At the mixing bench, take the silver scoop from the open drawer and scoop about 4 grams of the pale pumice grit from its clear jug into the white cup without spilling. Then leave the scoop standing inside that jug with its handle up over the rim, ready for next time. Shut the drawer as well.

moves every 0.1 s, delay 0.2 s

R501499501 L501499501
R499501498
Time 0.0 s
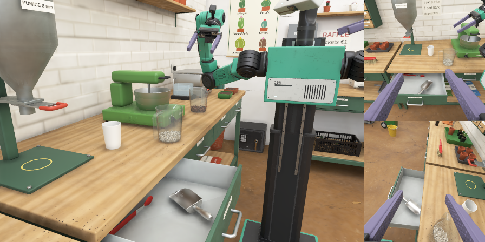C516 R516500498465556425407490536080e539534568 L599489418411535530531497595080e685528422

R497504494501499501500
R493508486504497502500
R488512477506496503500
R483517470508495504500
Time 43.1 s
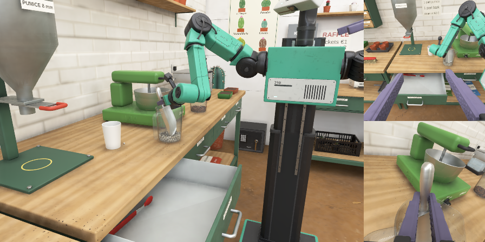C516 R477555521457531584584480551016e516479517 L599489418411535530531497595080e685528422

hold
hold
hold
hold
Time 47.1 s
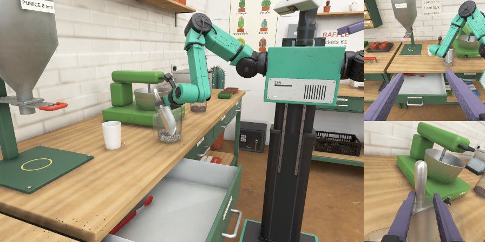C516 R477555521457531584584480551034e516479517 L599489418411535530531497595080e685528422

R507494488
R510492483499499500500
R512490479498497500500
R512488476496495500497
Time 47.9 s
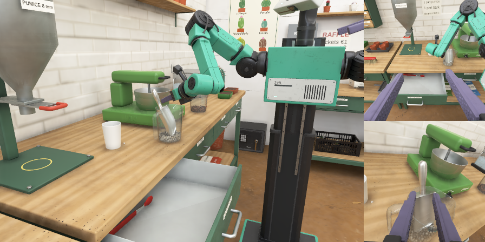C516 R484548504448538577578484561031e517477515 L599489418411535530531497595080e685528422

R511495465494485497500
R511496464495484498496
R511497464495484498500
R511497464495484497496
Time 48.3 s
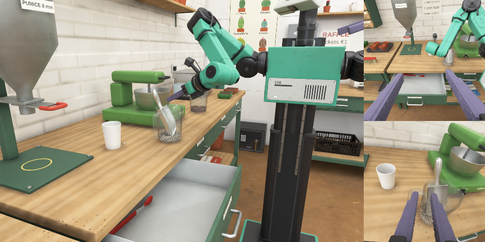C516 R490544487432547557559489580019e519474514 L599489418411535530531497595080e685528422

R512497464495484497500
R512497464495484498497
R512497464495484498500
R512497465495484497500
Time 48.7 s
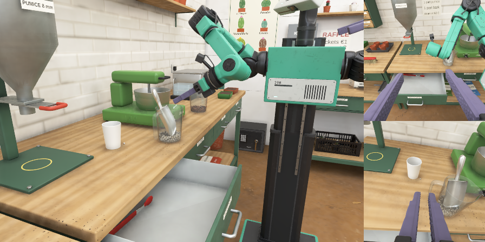C516 R495543471423553535538493592012e521473510 L599489418411535530531497595080e685528422

R511497468495486497500e498503495
R508498474496489498500e494507496
R505499483497492499500
R503499491498495499500
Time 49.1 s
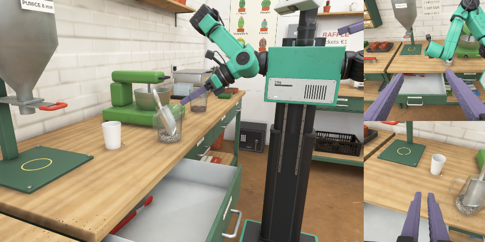C516 R499542458419556517520498598012e521473508 L600489418411535530531497595080e685528422

hold
hold
hold
hold
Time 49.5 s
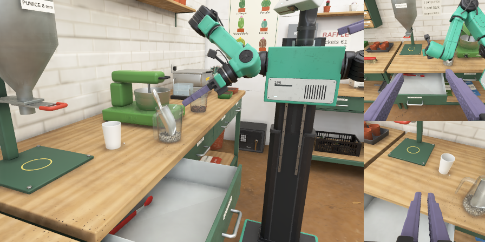C516 R500542454419558511514500599012e520474508 L599489418411535530531497595080e685528422

hold
hold
R499500501
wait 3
R499499502
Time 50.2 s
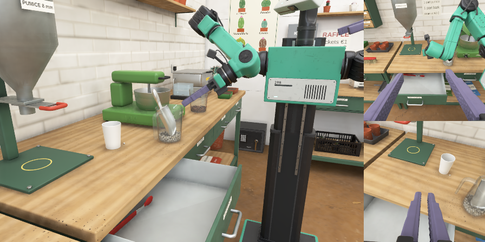C516 R500542454419558511514500599012e520474508 L599489418411535530531497595080e685528422

R495499504499501500500
R490500508499503499500
R484501513499505497500
R479503517498506496500
R477507520497506495500
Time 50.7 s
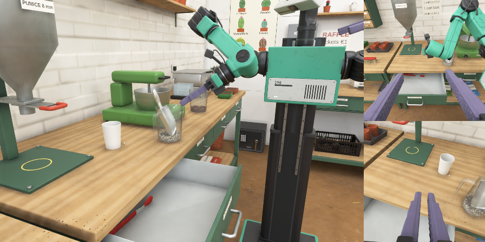C516 R498542455420558512516501599012e519475510 L600489418411535530531497595080e685528422

R476511522497506493500
R477516523496506492500
R481522521495505491500
R486527515495503490500e492529524
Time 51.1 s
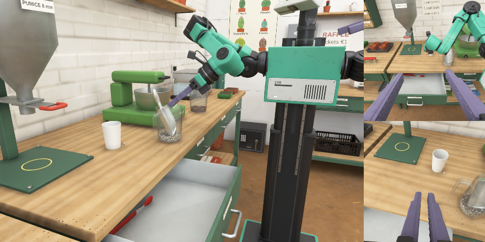C516 R486546464428567517526503597012e514484525 L599488418411535530531497595080e685528422

R492531507495500489500e491537521
R499534498494496489500e492542516
R507534486493492490500e493545510
R516533474493489492500e493546499
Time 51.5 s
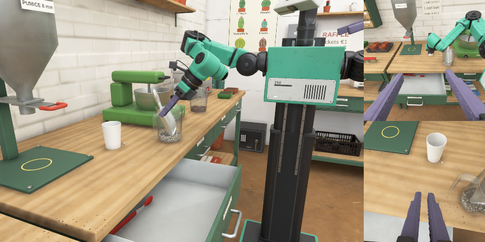C516 R481559469441580513529506596012e510499535 L599488418411535530531497595080e685528422

R524530463492485493500e495543490
R532525454492482494500e496542484
R539518447493479496500e497536475
R545509441493476499500e498529467
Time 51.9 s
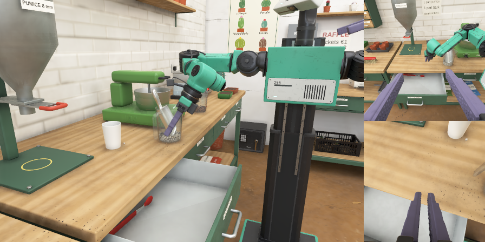C516 R488574456451587494512514598012e508519532 L599489418411535530531497595080e685528422

R549503443493475501500e499520466
R551497446493474503500e501514465
R550492451493475506500e502508465
R548489458494477507500e503504467
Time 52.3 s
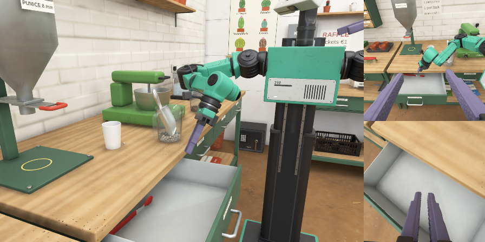C516 R508577430459586469476523594012e507529517 L599489418411535530531497595080e685528422

R544487465495479508500e504501469
R538488472495481508500e504497474
R531489479496484507500e503495480
R524491485497488506500e503495484
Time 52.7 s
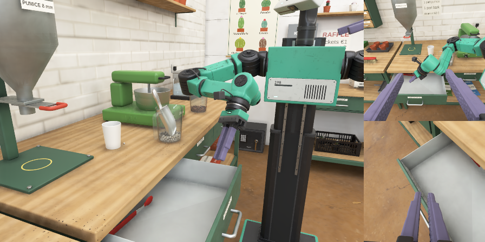C516 R526573413463579451447525581012e509530505 L599489418411535530531497595080e685528422

R517493490498492504500e502496489
R509496495498495502500
hold
R501499502
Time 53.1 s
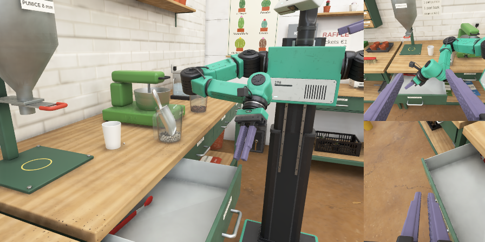C516 R538569405466573441429522567012e510528497 L599489418411535530531497595080e685528422

R500499502500500500500
hold
hold
hold
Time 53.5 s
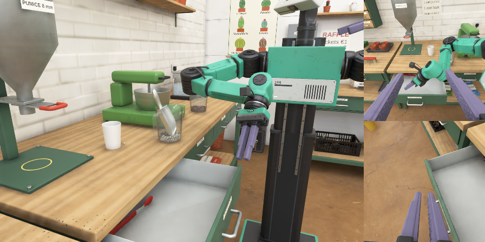C516 R538569405466572440429522566012e510528497 L599489418411535530531497595080e685528422

hold
hold
hold
hold
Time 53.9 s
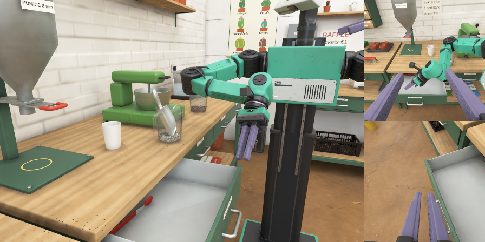C516 R538569405466572440429522566012e510528497 L599489418411535530531497595080e685528422

hold
R501505500500502502500
R502513499500504505500
R503524497501506509500
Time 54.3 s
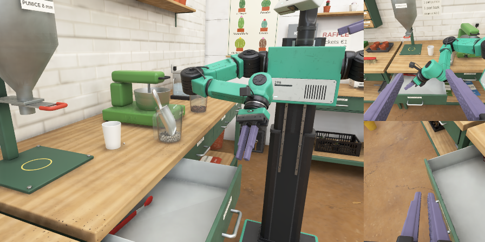C516 R538570405466572440429522567012e510529496 L599489418411535530531497595080e685528422

R504534496501509512500
R505539496501510514500
R505540497501510514500
R502540499500509512500
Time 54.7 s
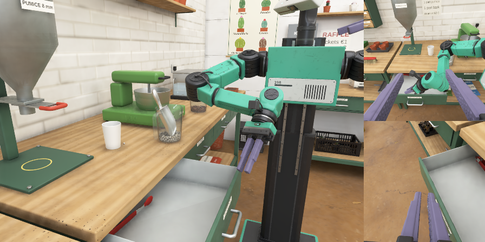C516 R539582403449567446434511575012e519537485 L599489418411535530531497595080e685528422

R498541502500506509500
R493541505500503505500e514514496
R489538506e506510502
R487529507e500507506
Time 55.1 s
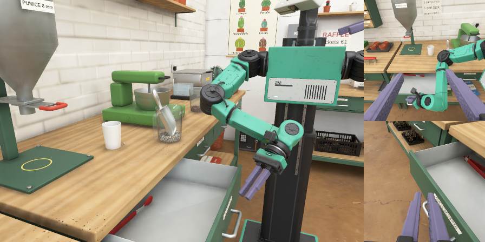C516 R540601403433558454443499582012e529545479 L600489418411535530531497595080e685528422

R486519507e496503507
R489510506
R491503505
R491500505
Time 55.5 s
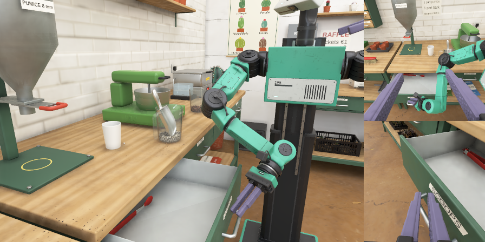C516 R535612405432557454443499582012e528547481 L599489418411535530531497595080e685528422

R488499506500501500500
R481500509500503500500
R474500512499506501500
R467502515499511502500
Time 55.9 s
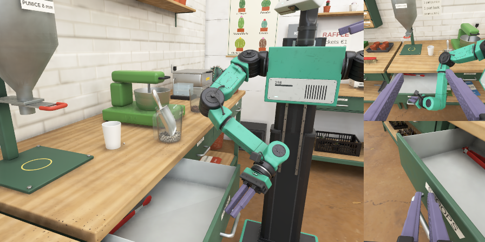C516 R530613407433558454443500582011e525546484 L600489418411535530531497595080e685528422

R463504517500515502500
R460505519500517501500
R460504519499518502500
R459504519499519502500
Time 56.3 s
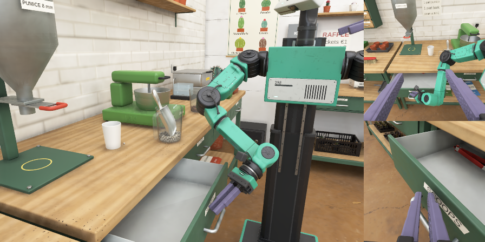C516 R516613413424555465458499591011e523547487 L600489418411535530531497595080e685528422

R460505518500519502500e503501496
R460505518500519502500e505501494
R461503517499518502500e505502495
R463503517499515502500e504502496
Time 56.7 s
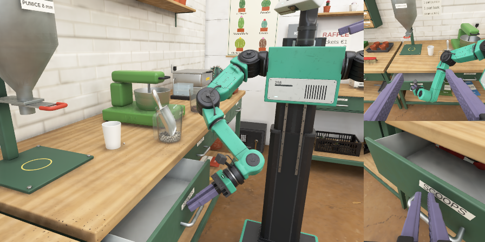C516 R499615420416553488485499599012e525548486 L600489418411535530531497595080e685528422

R466502516500512502500e502501497
R471501514500508501500
R476501512
R481500510500501500500
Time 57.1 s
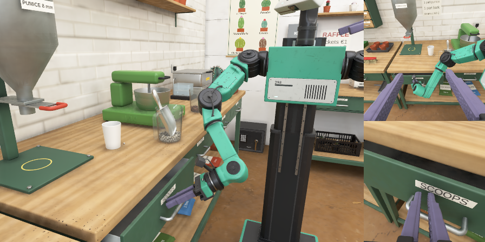C516 R483617427414550507507499600011e525548486 L600489418411535530531497595080e685528422

R485500508
R490499505
R493499504
R495499503
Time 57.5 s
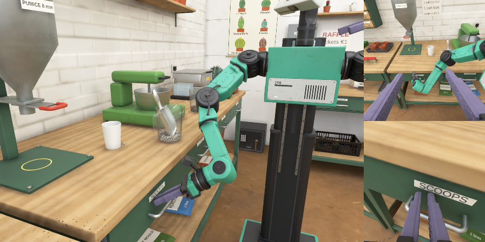C516 R476617430414550508509499600011e523547488 L600489418411535530531497595080e685528422

R495499503
R496499503
R497499502
hold
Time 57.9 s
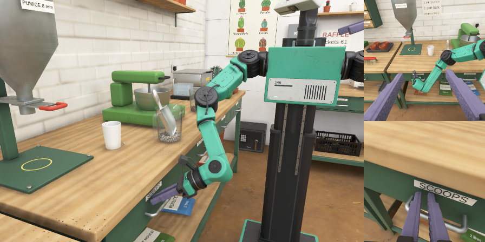C516 R474617431414550508509499600011e522547489 L600489418411535530531497595080e685528422

hold
hold
hold
hold
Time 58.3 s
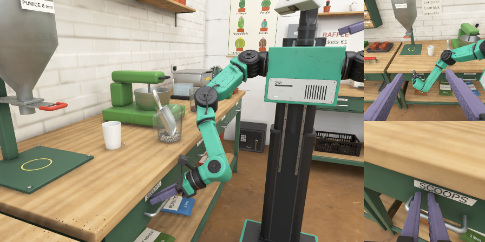C516 R474617431414550508509499600011e522547489 L600489418411535530531497595080e685528422

hold
hold
R501497501
R506495501500500501528
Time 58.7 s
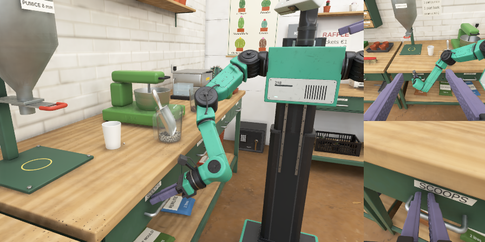C516 R474617431414550508509499600011e522547489 L600489418411535530531497595080e685528422

R516490499
R525486497500500500540
R532483494500500500540
R535483492500500500517
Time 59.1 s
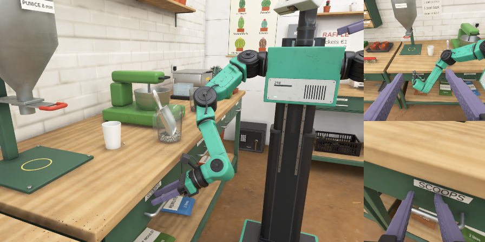C516 R478614431414550508509499600054e522546489 L599489418411535530531497595080e685528422

R534485491
R529488491
R521491493
R513495496
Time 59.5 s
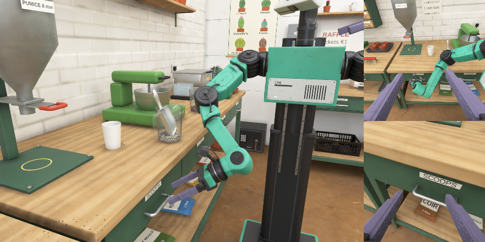C516 R491608428414550508509499600080e523546487 L600489418411535530531497595080e685528422

R506497499
hold
hold
hold
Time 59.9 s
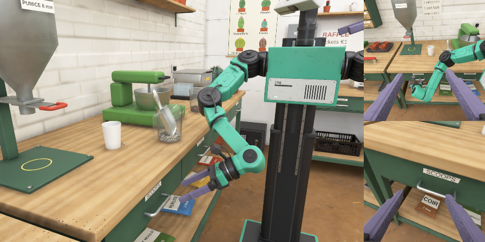C516 R498606425414550508509499600080e525547484 L600489418411535530531497595080e685528422

hold
hold
hold
hold
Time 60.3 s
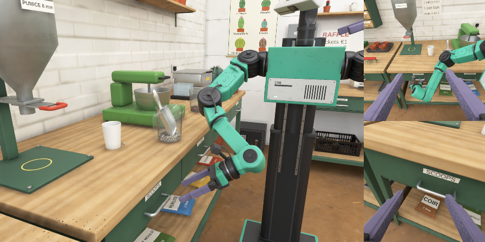C516 R498606425414550508509499600080e525547484 L599489418411535530531497595080e685528422

hold
hold
hold
hold
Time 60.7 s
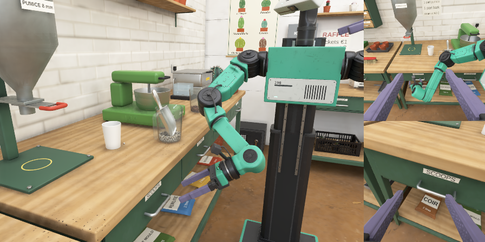C516 R498606425414550508509499600080e525547484 L599489418411535530531497595080e685528422

hold
hold
hold
hold
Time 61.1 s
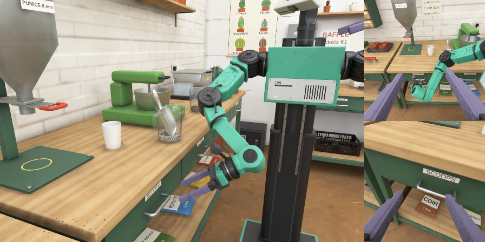C516 R498606425414550508509499600080e525547484 L599489418411535530531497595080e685528422

hold
hold
hold
hold
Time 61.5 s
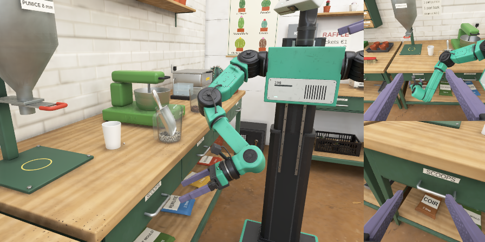C516 R498606425414550508509499600080e525547484 L599489418411535530531497595080e685528422

done
